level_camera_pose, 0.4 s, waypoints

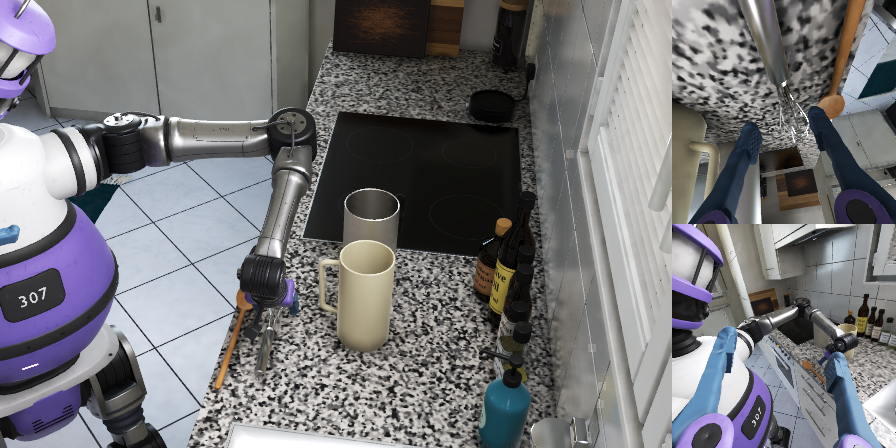R -481 707 963, 57 7 82, 73 41 -55, 100. L -88 1117 1219, 6 83 56, -99 0 11, 55. Camera 1181, 2 60 80, 100 -3 0
R380677491557507582573541445100 L478779555506583556401500511055

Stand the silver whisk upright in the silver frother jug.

L477789550507583555401500513037
